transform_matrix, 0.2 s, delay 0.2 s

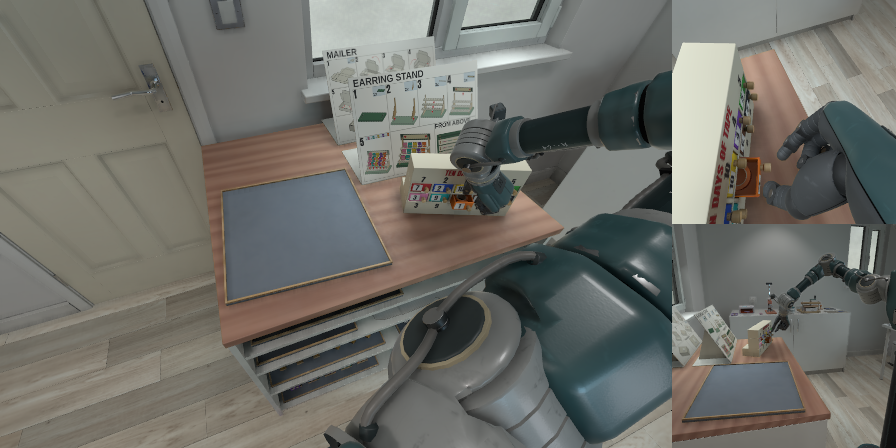R 184 -676 948, 40 -38 -83, -90 -32 -28, 13, tips 15 27 125, 16 66 126, 6 43 74, -10 40 66, -21 39 59. Base. Head -50 48. Camera 101 -67 1422, 43 -51 -74, -77 -64 0
matrix: 0.163 -0.903 0.398 0.184 -0.866 -0.324 -0.380 -0.676 0.472 -0.283 -0.835 0.948; gripper: 0.013; thumb: 0.015 0.027 0.125; index: 0.016 0.066 0.126; middle: 0.006 0.043 0.074; ring: -0.010 0.040 0.066; little: -0.021 0.039 0.059
base: 0.000 0.000 0.000
head: -0.872 0.833

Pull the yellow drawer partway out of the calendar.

matrix: 0.380 -0.843 0.380 0.186 -0.711 -0.529 -0.464 -0.694 0.592 -0.094 -0.800 0.934; index: 0.015 0.066 0.126
